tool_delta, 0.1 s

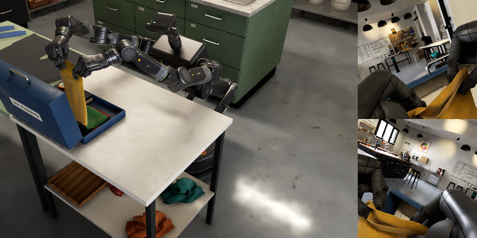R -449 739 1288, 16 80 -58, -23 -54 -81, 0, tips 16 38 126, 25 54 126, 3 49 127, -10 43 56, -22 42 51. L -381 752 1238, -63 78 -5, 63 54 55, 0, tips 13 -38 125, 26 -48 125, 5 -51 125, -10 -43 56, -22 -42 51. Base. Camera 1044, 2 61 79, 100 -3 0

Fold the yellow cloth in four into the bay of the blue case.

R497503503498500499500t502527489i496487495m502486492r500500500l501499500 L496498505502500501501t505475490i495511495m501511494r500500500l501501500 B500500500
